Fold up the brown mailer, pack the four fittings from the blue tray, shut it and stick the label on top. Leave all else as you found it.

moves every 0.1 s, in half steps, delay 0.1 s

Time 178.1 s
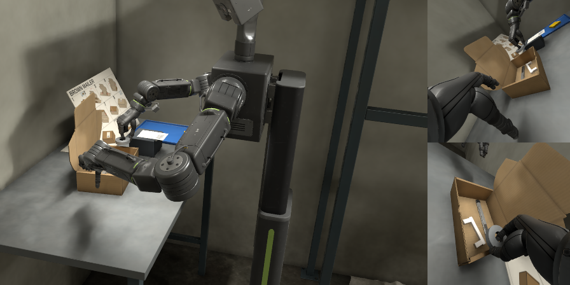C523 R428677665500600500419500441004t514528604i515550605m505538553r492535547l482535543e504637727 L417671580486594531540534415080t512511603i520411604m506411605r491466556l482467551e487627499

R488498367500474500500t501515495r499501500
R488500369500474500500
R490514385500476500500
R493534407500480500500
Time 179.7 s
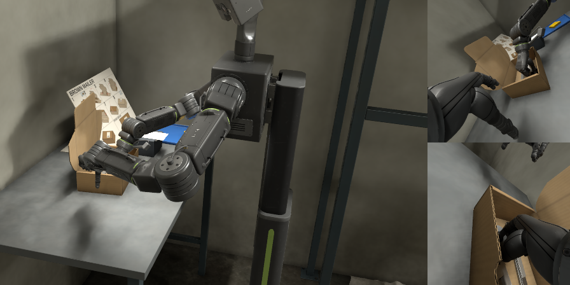C523 R424703630500600500435500424007t513525605i514552606m505538553r491536547l482535543e490651702 L417671580486594532540535415080t512511603i520411604m506411605r491466556l482467551e487627499

Ri499505500m500499505r500499504l501498502
Rm500498506r500499503l500498504
Rm500499506r500498503l500499503
Rm500500505r500499504
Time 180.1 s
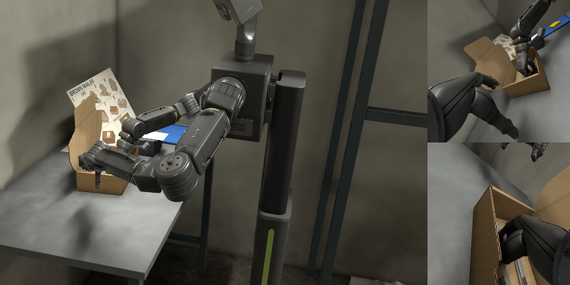C523 R424703630500600500435500424014t513521605i513557606m505537557r491535550l482533545e490651702 L417671580486594532540535415080t512511603i520411604m506411605r491466556l482467551e487627499

Rm500501503l501500501
R502492502m500500502r500501503l501500501
R502454500r500500502l500500501
R502412500l500500501
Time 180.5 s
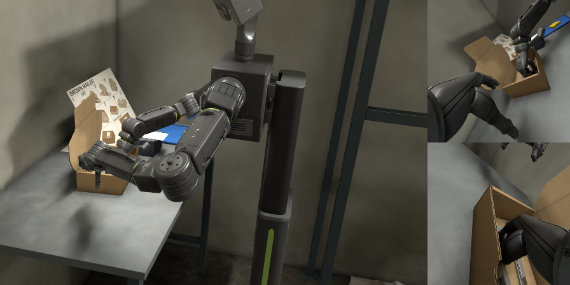C523 R424703630500600500435500424014t513520605i513558606m506537562r491534554l482533547e490651702 L417671580486594532540535415080t512511603i520411604m506411605r491466556l482467551e487627499

R502378500l500500501
R507372509t499499500i499502500l501500501e476452530
R525400544500506500500t499493500i499507500l501500501
R550440586500514500500t500488500i500513500l500500502
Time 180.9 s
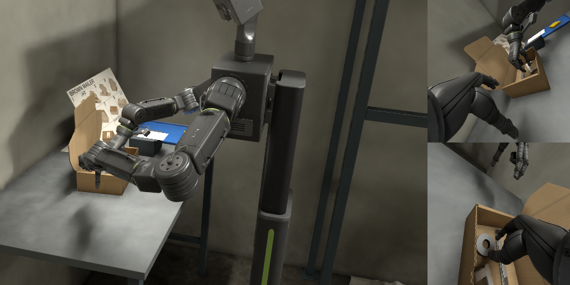C523 R424687630499600500435500424014t513520605i513558606m506536562r491534555l482533548e488646705 L417671580486594532540535415080t512511603i520411604m506411605r491466556l482467551e487627499

R569474623500522500500t500483500i500516500
R580492642498526500500t500486500i500513500l500500501
R583498648500526498500i500508499
R583502650500526498500
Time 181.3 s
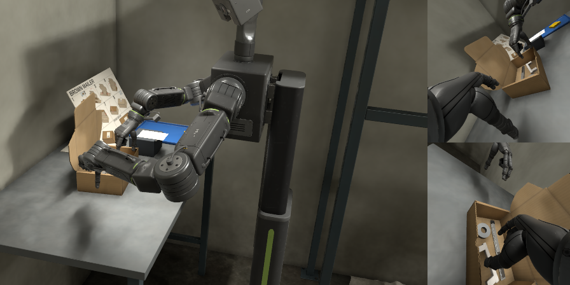C523 R433679647499600500428499431039t512504605i513575606m506536562r491534555l482533550e498642720 L417671580486594532540535415080t512511603i520411604m506411605r491466556l482467551e487627499

R583502650500526498500
R583502650500526498500
R585500649500526498500
R585500649500526498500
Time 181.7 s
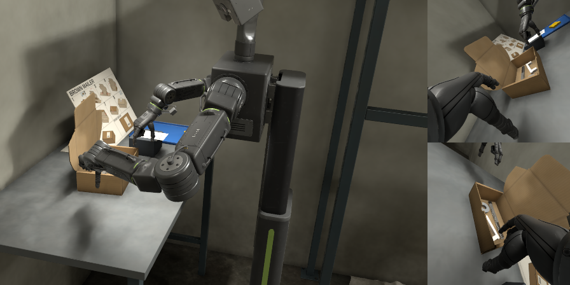C523 R446679671499600500418499443044t512501605i513578605m506536562r491534555l482533550e520633736 L417671580486594532540535415080t512511603i520411604m506411605r491466556l482467551e487627499

R585498649502526498500
R583498648502526500500
R582496646502526500500
R582496646500526500500
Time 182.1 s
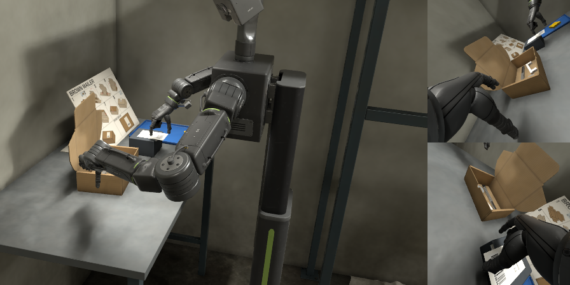C523 R460679696499600500411499455044t512501605i513578605m506536562r491534555l482533550e541613744 L417671580486594532540535415080t512511603i520411604m506411605r491466556l482467551e487627499

R582500646500526498500
R582506644500526498500e549398484
R580522642500526500500e535430485
R578536642502526500500e539474487
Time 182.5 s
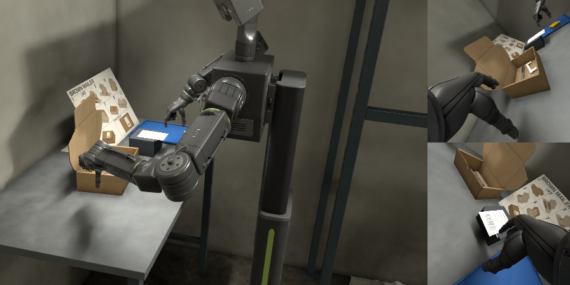C523 R473679719500600499405500469044t512501605i513578605m506536562r491534555l482533550e553591743 L417671580486594532540535415080t512511603i520411604m506411605r491466556l482467551e487627499

R576550642502526500500
R570554634502524500500
R551542592500516500500
R529524546
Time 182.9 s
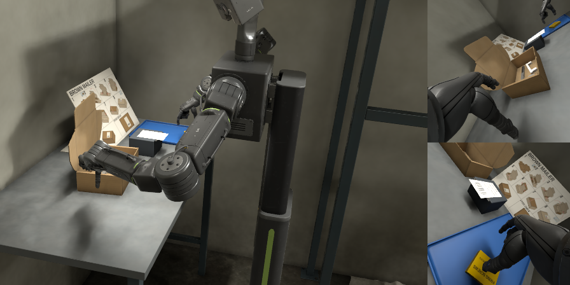C523 R486686743500600500401500484044t512501605i513578605m506536562r491534555l482533550e560590741 L417671580486594532540535415080t512511603i520411604m506411605r491466556l482467551e487627499

R511510513
hold
hold
hold
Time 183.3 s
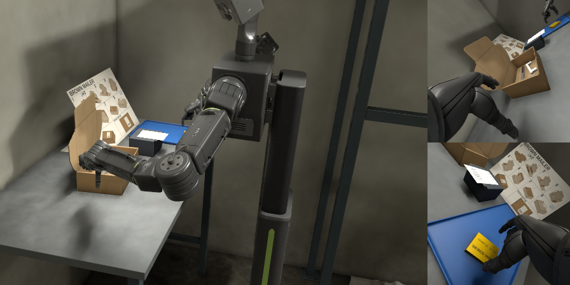C523 R489689749500600500401500487044t512501605i513578605m506536562r491534555l482533550e562593740 L417671580486594531540534415080t512511603i520411604m506411605r491466556l482467551e486627499

Rm500500501
Rt500497500i502503501m499501510
Rt500493499i504507500m498512529
Rt500491499i505509499m499531539
